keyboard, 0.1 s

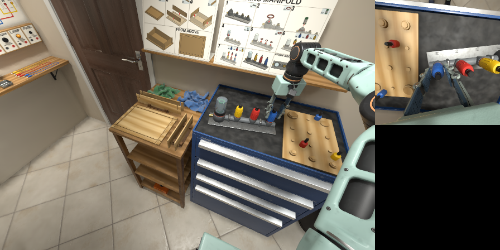R 399 513 563, 0 100 0, -100 0 6, 41. Base. Camera 608, 0 72 69, 100 0 0

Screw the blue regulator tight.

> q12 x1
